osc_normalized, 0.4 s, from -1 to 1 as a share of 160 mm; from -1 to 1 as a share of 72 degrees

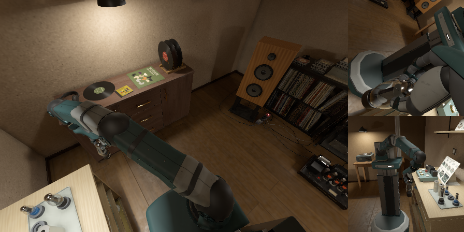R 495 338 1072, -12 10 -99, -64 -77 0, 30, tips 15 24 124, 21 68 125, 4 68 125. Base. Camera 14 143 1704, 61 -26 -75, -39 -92 0

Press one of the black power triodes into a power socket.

[0.000, 0.002, -0.001, 0.000, 0.000, 0.000, 0.69, 0.000, 0.000, 0.000, 0.000, 0.000, 0.000, 0.000, 0.000, 0.000, -0.416, -0.014, 0.056]
